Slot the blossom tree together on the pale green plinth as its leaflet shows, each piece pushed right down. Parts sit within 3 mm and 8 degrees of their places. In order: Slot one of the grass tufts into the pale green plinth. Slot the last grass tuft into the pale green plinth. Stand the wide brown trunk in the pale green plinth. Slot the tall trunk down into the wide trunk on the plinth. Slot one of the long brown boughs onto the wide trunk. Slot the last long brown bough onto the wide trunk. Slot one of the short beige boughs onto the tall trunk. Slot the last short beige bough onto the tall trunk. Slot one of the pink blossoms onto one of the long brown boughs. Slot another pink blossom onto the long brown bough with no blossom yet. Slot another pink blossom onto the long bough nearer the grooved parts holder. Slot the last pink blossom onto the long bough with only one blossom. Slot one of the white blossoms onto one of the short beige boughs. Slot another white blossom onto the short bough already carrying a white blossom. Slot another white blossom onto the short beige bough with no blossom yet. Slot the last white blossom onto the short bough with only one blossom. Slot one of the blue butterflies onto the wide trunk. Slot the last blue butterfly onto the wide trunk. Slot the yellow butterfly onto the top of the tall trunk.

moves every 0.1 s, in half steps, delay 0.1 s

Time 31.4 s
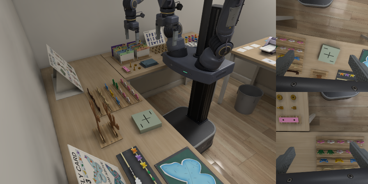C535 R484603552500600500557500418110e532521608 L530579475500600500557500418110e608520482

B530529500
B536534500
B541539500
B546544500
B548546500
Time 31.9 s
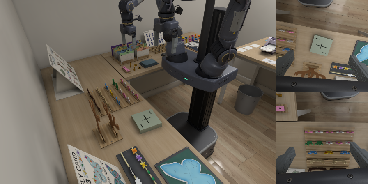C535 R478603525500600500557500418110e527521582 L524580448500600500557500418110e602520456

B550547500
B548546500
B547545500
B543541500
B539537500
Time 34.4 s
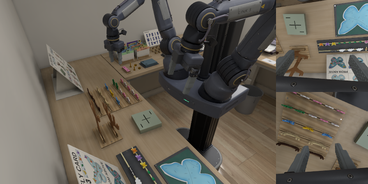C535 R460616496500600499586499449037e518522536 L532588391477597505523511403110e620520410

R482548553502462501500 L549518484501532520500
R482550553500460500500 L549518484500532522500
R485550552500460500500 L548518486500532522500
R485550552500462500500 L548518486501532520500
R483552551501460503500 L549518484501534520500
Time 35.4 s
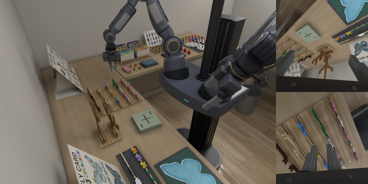C535 R451644523501600500598499518018e503529537 L557598383452583529461510408110e636523419

R484562547499462502500 L553520485500532522500
R485564545502464501500 L556520484500534519500
R487564542502466501500 L556520484500532519500
R490554529500474500500 L548518486500522514500
R496540517499486502500 L538514489499512509500
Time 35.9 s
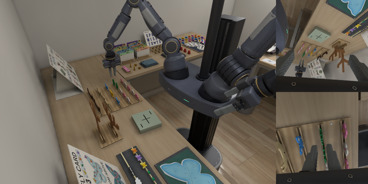C535 R447660533501600500588499547018e492539542 L570603378448573543438501422110e629522415

R500520507 L523506494
R502504504502498501500 L509502497500502500500
R502498501 L503500499
R501498498500500500500
R503502499
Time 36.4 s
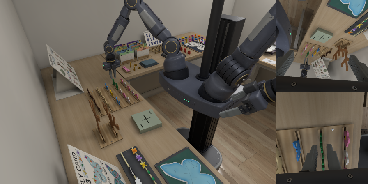C535 R446663534500600500587500549018e490540542 L573604377448573544436500423110e627521414

R500518500
R500536500
R500542500
R500536500
R503522499
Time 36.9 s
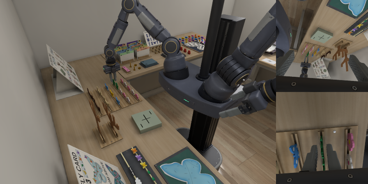C535 R446671534500600500587500549018e485545542 L573604377448573544436500423110e627521414

hold
hold
R502498501499500502482
hold
R502498501500500500500
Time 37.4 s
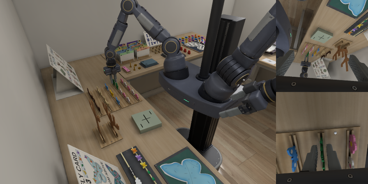C535 R446672534500600500587501549018e485546542 L573604377448573544436500423110e627521414

hold
hold
hold
hold
R500492500
R500482500
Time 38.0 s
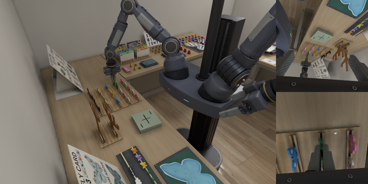C535 R446672534500600500587500549004e485546542 L573604377448573544436500423110e627521414

R503464499
R504448493
R514430475
R524420453500502500500
R533426431500504500500
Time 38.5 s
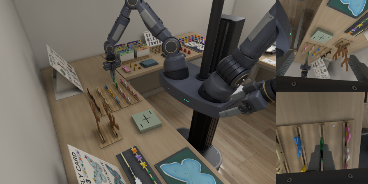C535 R448657529499600500587501549004e494536540 L573604378448573544436500423110e627521414

R542438415
R545452405499502497500
R545464403498502499500
R548472398500504500500
R548478398500504500500
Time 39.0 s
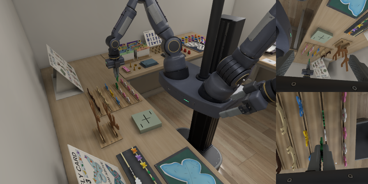C535 R459645504499600500589501546004e503528533 L573604377448573544436500423110e627521414

R549484396
R548488398498502499500
R549492396498504499500
R547496395
R547502395500502500500
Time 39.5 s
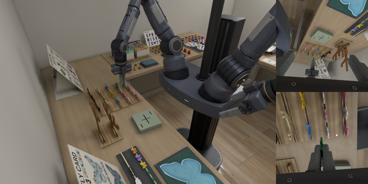C535 R472643477500600500590500544004e501528522 L573604377448573544436500423110e627521414

R547506395500504500500
R550510394
R548512398498504499500
R547518399
R546524401497502501500
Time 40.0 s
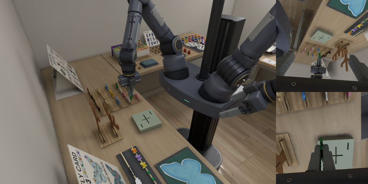C535 R484646449500600500591500541004e497532502 L573604377448573544436500423110e627521414

R548532402499502502500
R544538407
R539550418498502499500
R531558434498504499500
R519554460
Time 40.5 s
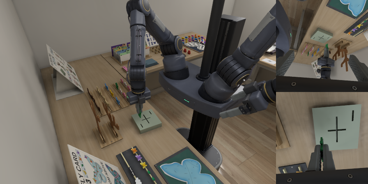C535 R495658426500600500592500539004e497541479 L573604377448573544436500423110e627521415

R508538484
R502520497
hold
hold
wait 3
R499498504
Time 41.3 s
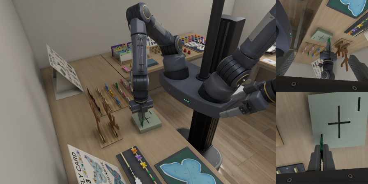C535 R496663423500600500592500538004e497545474 L573604377448573544436500423110e627521415

hold
R499498504
hold
R501498503
R501500503
R501508506
R501516506
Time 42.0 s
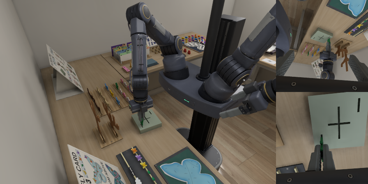C535 R496663424500600500592500538004e496545474 L573604377448573544436500423110e627521414

R499518504
R501518503
R501518503
R501518503
R501518503
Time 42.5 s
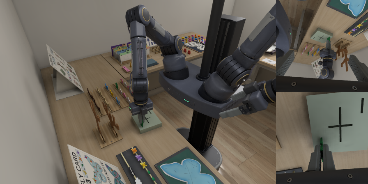C535 R495668424500600500592500538004e496548471 L573604377448573544436500423110e627521415

R501516503
R501508503
R501502503
hold
hold
R501502503500500500514
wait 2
